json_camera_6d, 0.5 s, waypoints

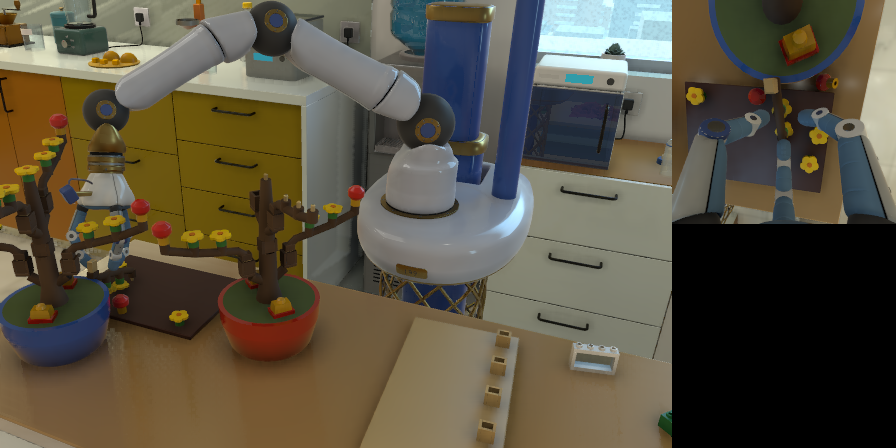R -393 61 1052, -3 100 9, -67 -8 74, 39, tips 0 -27 147, 24 13 146, -24 13 147. Base. Camera 585, 1 -91 -42
{"arm": {"position": [-0.393, 0.061, 1.052], "rotation": [-0.740, 0.036, -0.672, -0.672, -0.082, 0.736], "gripper": 0.039, "thumb": [0.000, -0.027, 0.147], "index": [0.024, 0.013, 0.146], "middle": [-0.024, 0.013, 0.147]}, "base": [0.000, 0.000, 0.000]}

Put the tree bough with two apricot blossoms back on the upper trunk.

{"arm": {"position": [-0.389, 0.061, 1.062], "rotation": [-0.893, 0.181, -0.412, -0.404, 0.078, 0.911], "gripper": 0.038, "thumb": [0.000, -0.028, 0.147], "index": [0.023, 0.013, 0.146], "middle": [-0.024, 0.013, 0.147]}, "base": [0.000, 0.000, 0.000]}
